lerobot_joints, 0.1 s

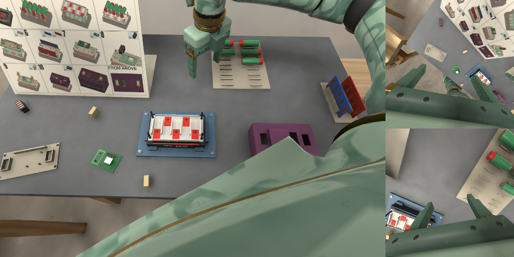R joints 81 53 -77 109 -136 114 5, 454 -255 90, 0 0 -100, 20 -98 0, 81. L joints 125 33 -97 86 157 -124 98, 492 174 318, 0 0 -100, 0 -100 0, 110. Torso joints 354. Base. Head -29 62. Camera 117 -31 471, 41 -23 -88, -48 -88 0
{"right_j1.pos": 81.1, "right_j2.pos": 53.0, "right_j3.pos": -77.3, "right_j4.pos": 108.8, "right_j5.pos": -135.9, "right_j6.pos": 114.2, "right_j7.pos": 5.0, "right_grip.pos": 73, "left_j1.pos": 125.0, "left_j2.pos": 32.7, "left_j3.pos": -97.3, "left_j4.pos": 86.1, "left_j5.pos": 157.2, "left_j6.pos": -124.5, "left_j7.pos": 97.5, "left_grip.pos": 100, "t1.pos": 354.2, "forward.pos": 0.0, "left.pos": 0.0, "turn_left.pos": 0.0, "pan.pos": -28.7, "tilt.pos": 62.0}

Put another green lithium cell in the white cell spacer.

{"right_j1.pos": 80.8, "right_j2.pos": 54.8, "right_j3.pos": -75.8, "right_j4.pos": 97.6, "right_j5.pos": -136.4, "right_j6.pos": 113.7, "right_j7.pos": 9.3, "right_grip.pos": 73, "left_j1.pos": 125.0, "left_j2.pos": 32.7, "left_j3.pos": -97.3, "left_j4.pos": 86.0, "left_j5.pos": 157.3, "left_j6.pos": -124.5, "left_j7.pos": 97.5, "left_grip.pos": 100, "t1.pos": 354.2, "forward.pos": 0.0, "left.pos": -0.1, "turn_left.pos": 0.0, "pan.pos": -28.7, "tilt.pos": 62.0}
